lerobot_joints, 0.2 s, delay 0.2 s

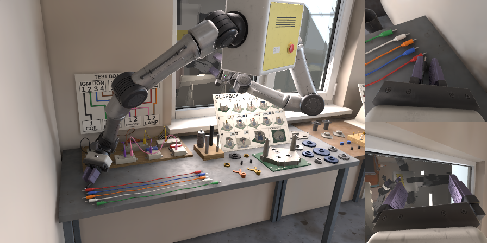R joints -33 6 -35 139 34 18 6, 283 -63 1185, 85 20 48, -52 38 76, 94. L joints 39 51 -95 59 41 -82 -28, 330 625 794, -35 76 -54, 91 42 0, 17. Torso joints 501. Base. Camera -616 1081 1411, 65 -67 -35, -71 -70 3
{"right_j1.pos": -33.1, "right_j2.pos": 5.9, "right_j3.pos": -34.8, "right_j4.pos": 139.1, "right_j5.pos": 34.2, "right_j6.pos": 17.7, "right_j7.pos": 5.7, "right_grip.pos": 100, "left_j1.pos": 39.2, "left_j2.pos": 50.8, "left_j3.pos": -95.0, "left_j4.pos": 58.5, "left_j5.pos": 40.6, "left_j6.pos": -81.8, "left_j7.pos": -27.8, "left_grip.pos": 18, "t1.pos": 501.3, "forward.pos": 0.0, "left.pos": 0.0, "turn_left.pos": 0.0}

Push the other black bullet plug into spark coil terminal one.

{"right_j1.pos": -33.2, "right_j2.pos": 5.9, "right_j3.pos": -34.8, "right_j4.pos": 139.1, "right_j5.pos": 34.2, "right_j6.pos": 17.7, "right_j7.pos": 5.7, "right_grip.pos": 100, "left_j1.pos": 38.1, "left_j2.pos": 48.7, "left_j3.pos": -94.9, "left_j4.pos": 54.4, "left_j5.pos": 40.6, "left_j6.pos": -79.7, "left_j7.pos": -28.5, "left_grip.pos": 18, "t1.pos": 501.3, "forward.pos": 0.0, "left.pos": -0.1, "turn_left.pos": 0.0}
